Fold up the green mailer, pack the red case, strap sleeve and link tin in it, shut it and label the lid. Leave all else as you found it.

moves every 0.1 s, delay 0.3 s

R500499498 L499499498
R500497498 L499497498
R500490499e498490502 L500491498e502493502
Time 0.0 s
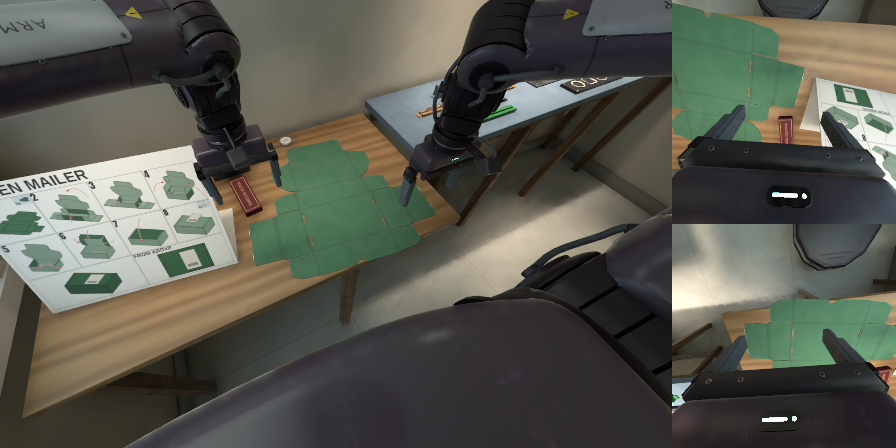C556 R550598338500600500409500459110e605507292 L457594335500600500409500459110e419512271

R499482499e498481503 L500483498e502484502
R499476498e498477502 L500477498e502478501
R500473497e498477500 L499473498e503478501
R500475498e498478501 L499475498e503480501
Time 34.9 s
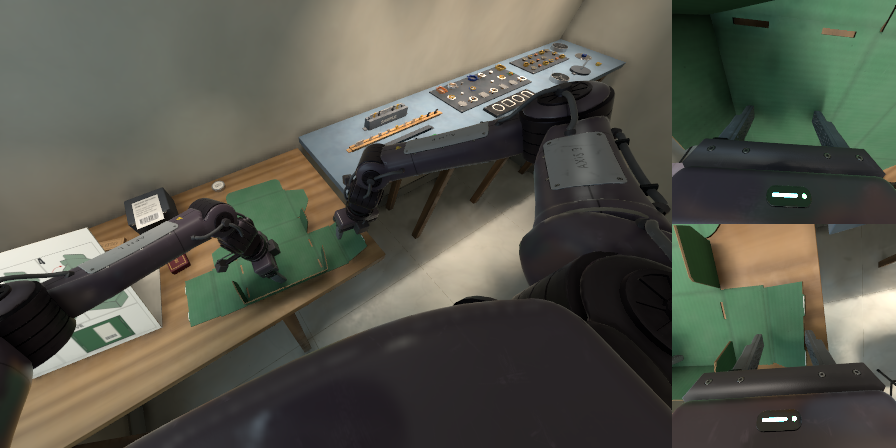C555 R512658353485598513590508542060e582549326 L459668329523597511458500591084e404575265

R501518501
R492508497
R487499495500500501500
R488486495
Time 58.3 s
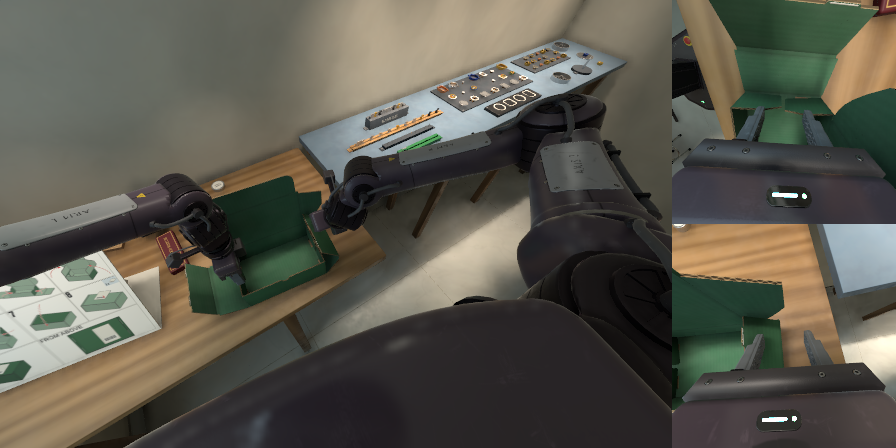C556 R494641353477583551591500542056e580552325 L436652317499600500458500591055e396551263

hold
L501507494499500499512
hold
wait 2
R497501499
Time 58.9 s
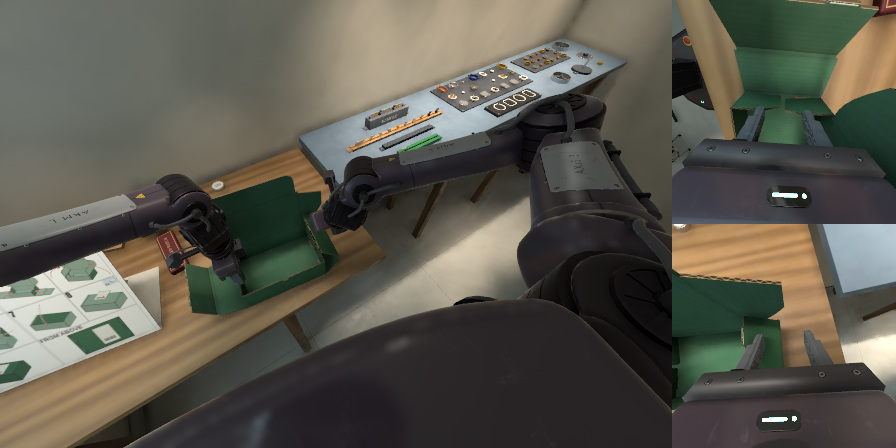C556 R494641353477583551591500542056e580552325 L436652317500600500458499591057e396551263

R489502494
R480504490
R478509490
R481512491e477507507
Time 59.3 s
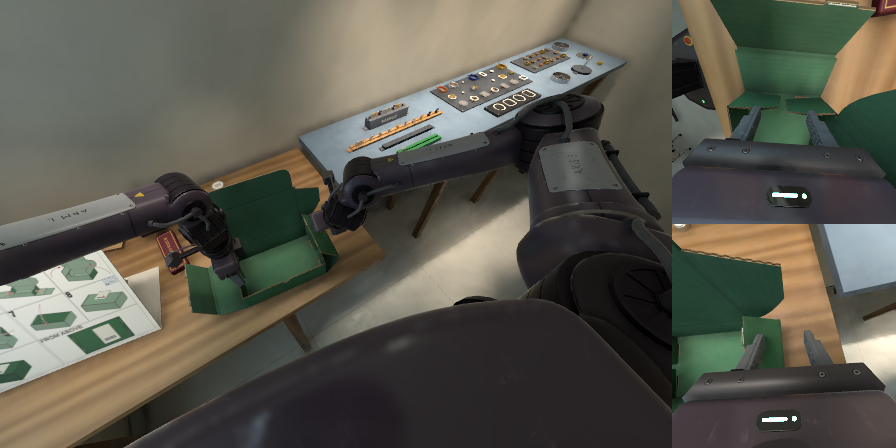C556 R491642352477583551591500542056e577553326 L436651317500600500458500591066e395551264

R486514493
R490517495500500500470
R495521496497500499500
R499523495495500498500
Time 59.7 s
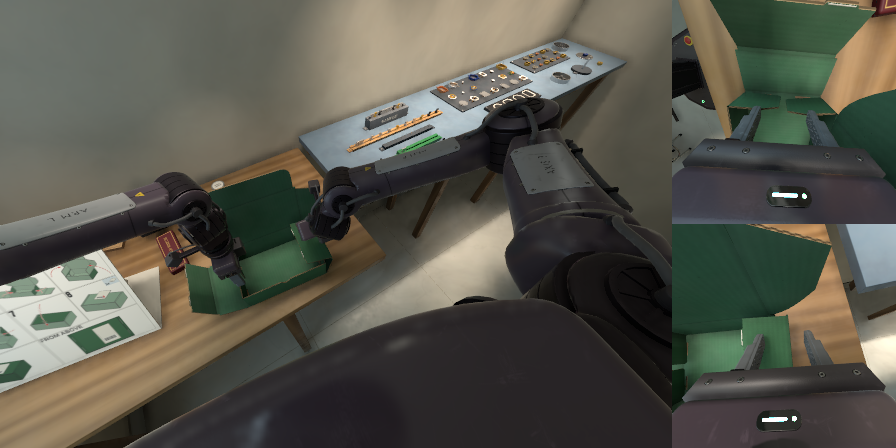C556 R484646348476583551591500542057e568556329 L436651317500600500458500591066e396551264

R501523494494499497500
R503524494494499496471
R509527496495500495500
R505519499497500497500
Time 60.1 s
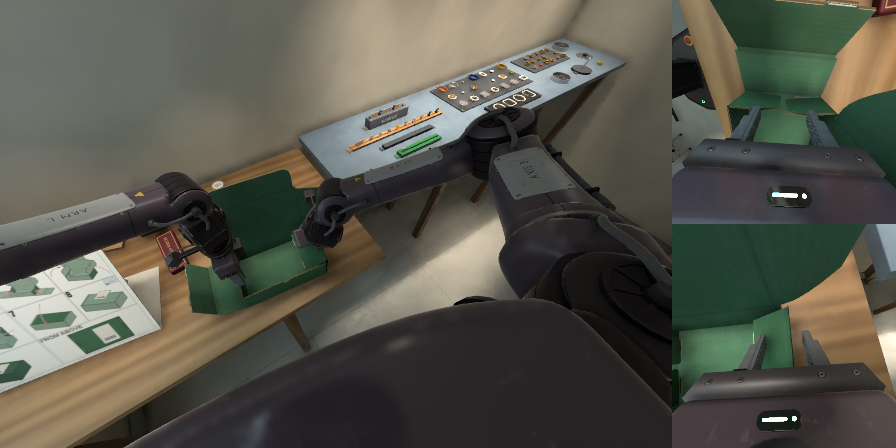C556 R481654347477585546591502542038e565560329 L436651317500600500458500591065e396551264

R505513500498500498477
hold
hold
hold
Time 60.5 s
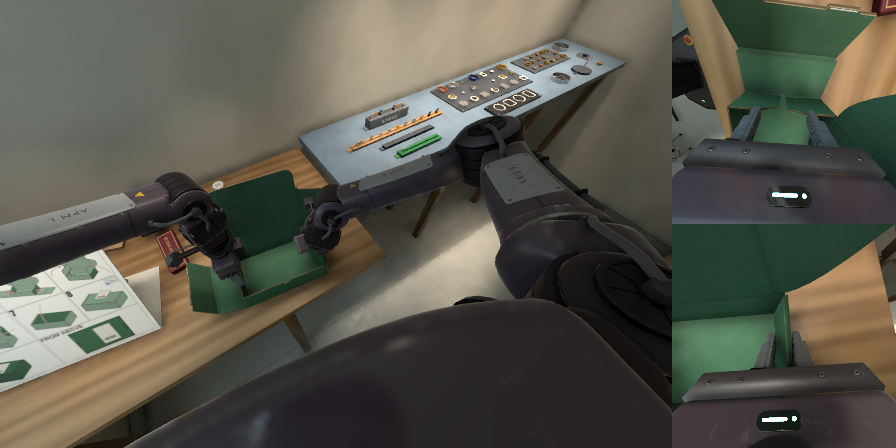C556 R483662346480589542591500542014e563563329 L436651317500600500458500591066e396551264

hold
hold
R500506498500500500507
R499511498
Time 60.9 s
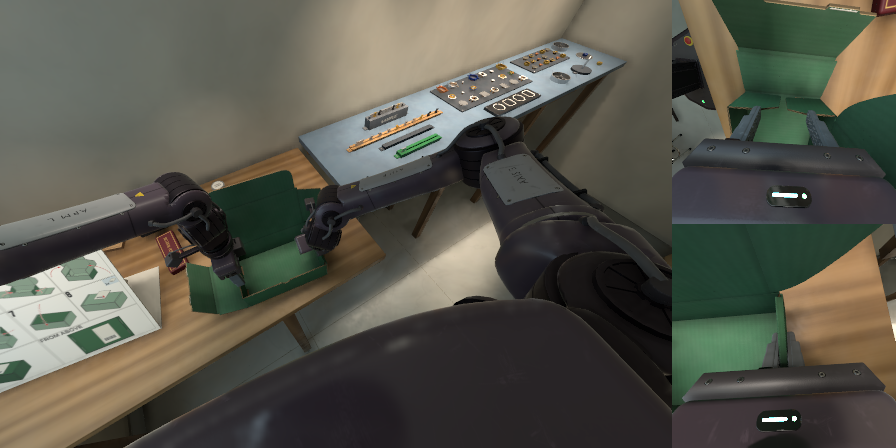C556 R483663346481589542591500542008e563563329 L436651317500600500458500591065e395551264

R499516498
R500520498499500500507
R500521498
R499521498
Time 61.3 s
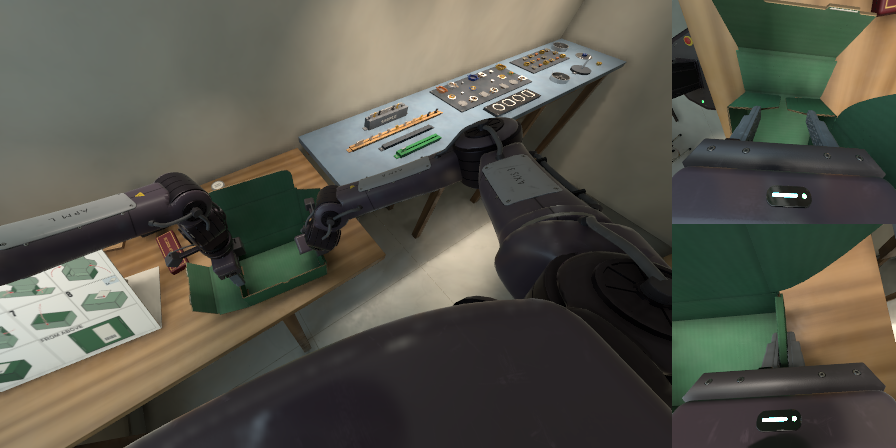C556 R483664347481588543591499542009e562564329 L436651317500600500458500591065e395551265

R499519498501499501507
R499516499502499502510
R499516499502499502507
R500514501505500501500
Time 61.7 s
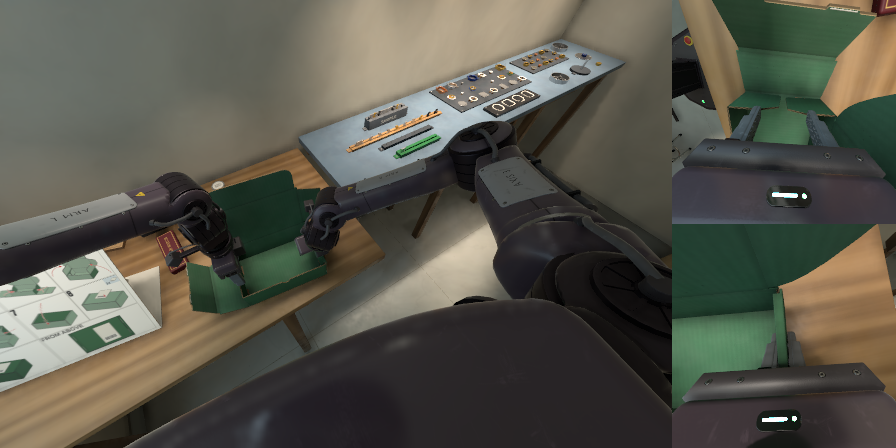C555 R483666347482590540591499541010e561565330 L436652318500600500458500591066e395551265

R501513502507500499500
R503513503508500497500
hold
R501512503
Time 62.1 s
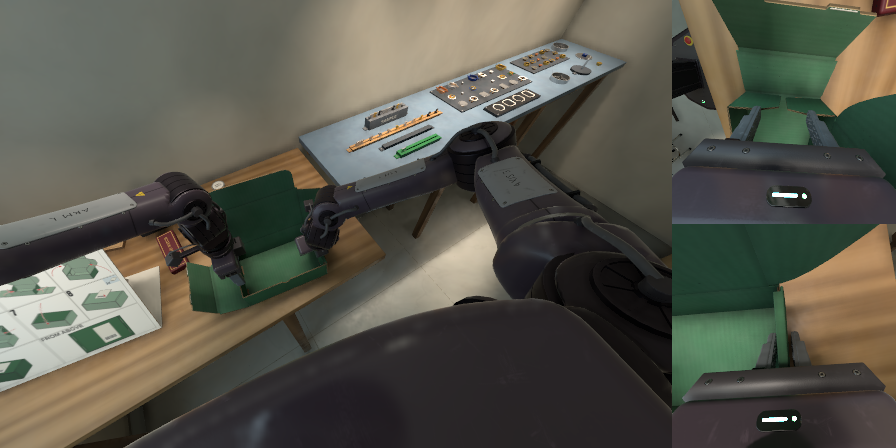C556 R483667346484591537591499542017e560565330 L436651318500600500458500591066e395551265

R498507502506500504500e502500500
R497501501505500507500
R497496501
R499492501 L500510495
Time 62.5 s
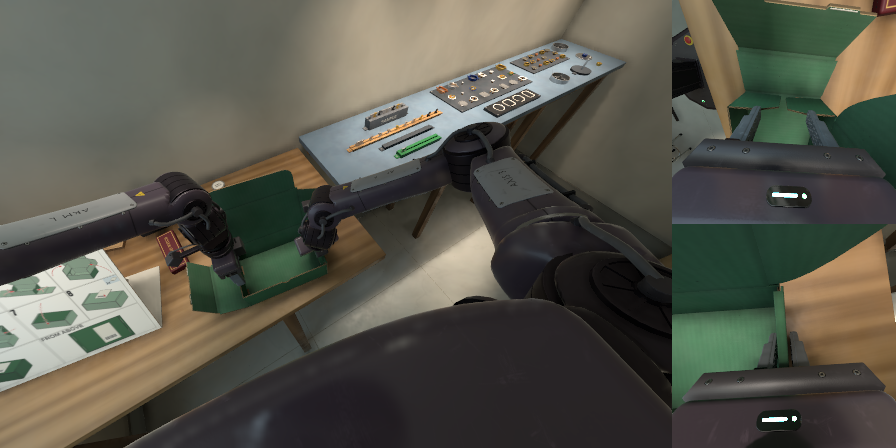C556 R484667346485591538591497542017e559565330 L436651318500600500458500591065e396551265

R499493500504501502500 L500510495499500500500
hold
hold
hold
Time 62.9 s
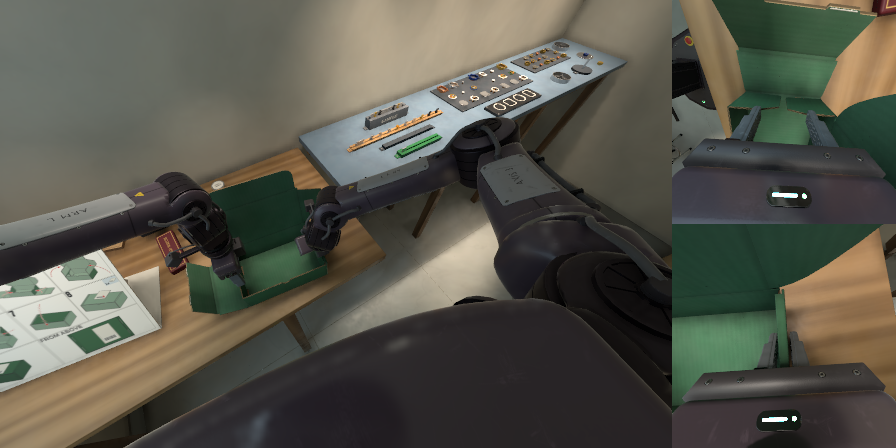C556 R483664346481589541591500542017e562563329 L436651317500600500458500591065e396551264

hold
R499499500
R498500500
hold
R499500500
